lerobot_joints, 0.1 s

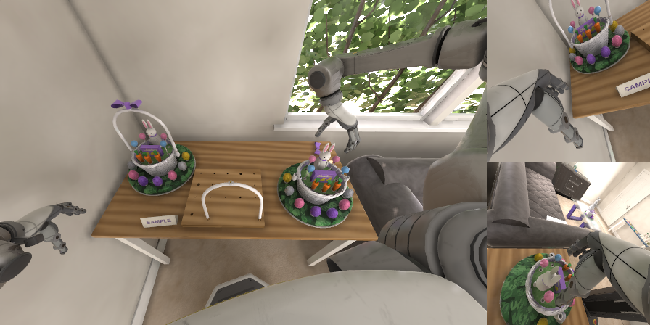R joints 101 82 -117 92 -78 101 -12, 479 -481 313, 2 0 -100, -84 -55 -2, 98, tips 9 -6 134, 25 107 136, 6 110 136, -11 108 131. L joints -12 58 0 134 38 -72 35, 465 440 185, 0 0 -100, -100 0 0, 104, tips 9 10 133, 25 -112 135, 6 -113 135, -11 -113 131. Torso joints 783. Base. Head -17 49. Camera 129 -24 719, 63 -19 -75, -29 -96 0
{"right_j1.pos": 100.7, "right_j2.pos": 81.6, "right_j3.pos": -117.0, "right_j4.pos": 92.5, "right_j5.pos": -77.6, "right_j6.pos": 100.6, "right_j7.pos": -11.7, "right_grip.pos": 95, "right_thumb_x.pos": 9.4, "right_thumb_y.pos": -5.7, "right_thumb_z.pos": 133.8, "right_index_x.pos": 24.5, "right_index_y.pos": 107.4, "right_index_z.pos": 135.9, "right_middle_x.pos": 6.1, "right_middle_y.pos": 109.8, "right_middle_z.pos": 135.7, "right_ring_x.pos": -11.2, "right_ring_y.pos": 107.8, "right_ring_z.pos": 131.2, "left_j1.pos": -11.5, "left_j2.pos": 58.0, "left_j3.pos": 0.0, "left_j4.pos": 134.4, "left_j5.pos": 37.9, "left_j6.pos": -72.0, "left_j7.pos": 35.3, "left_grip.pos": 100, "left_thumb_x.pos": 8.8, "left_thumb_y.pos": 9.9, "left_thumb_z.pos": 133.1, "left_index_x.pos": 24.9, "left_index_y.pos": -112.5, "left_index_z.pos": 134.8, "left_middle_x.pos": 6.5, "left_middle_y.pos": -112.6, "left_middle_z.pos": 135.3, "left_ring_x.pos": -11.4, "left_ring_y.pos": -113.2, "left_ring_z.pos": 131.3, "t1.pos": 783.2, "forward.pos": 0.0, "left.pos": 0.0, "turn_left.pos": 0.0, "pan.pos": -17.1, "tilt.pos": 48.8}

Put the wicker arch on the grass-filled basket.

{"right_j1.pos": 104.0, "right_j2.pos": 79.3, "right_j3.pos": -117.5, "right_j4.pos": 99.4, "right_j5.pos": -78.6, "right_j6.pos": 99.9, "right_j7.pos": -11.2, "right_grip.pos": 78, "right_thumb_x.pos": 11.4, "right_thumb_y.pos": 4.3, "right_thumb_z.pos": 133.8, "right_index_x.pos": 24.6, "right_index_y.pos": 97.4, "right_index_z.pos": 135.9, "right_middle_x.pos": 6.1, "right_middle_y.pos": 99.8, "right_middle_z.pos": 135.7, "right_ring_x.pos": -11.2, "right_ring_y.pos": 97.8, "right_ring_z.pos": 131.2, "left_j1.pos": -11.5, "left_j2.pos": 58.0, "left_j3.pos": 0.0, "left_j4.pos": 134.3, "left_j5.pos": 37.9, "left_j6.pos": -71.9, "left_j7.pos": 35.2, "left_grip.pos": 100, "left_thumb_x.pos": 8.8, "left_thumb_y.pos": 9.9, "left_thumb_z.pos": 133.1, "left_index_x.pos": 24.9, "left_index_y.pos": -112.5, "left_index_z.pos": 134.8, "left_middle_x.pos": 6.5, "left_middle_y.pos": -112.5, "left_middle_z.pos": 135.3, "left_ring_x.pos": -11.4, "left_ring_y.pos": -113.2, "left_ring_z.pos": 131.3, "t1.pos": 783.7, "forward.pos": -0.1, "left.pos": 0.1, "turn_left.pos": 0.0, "pan.pos": -16.9, "tilt.pos": 48.8}
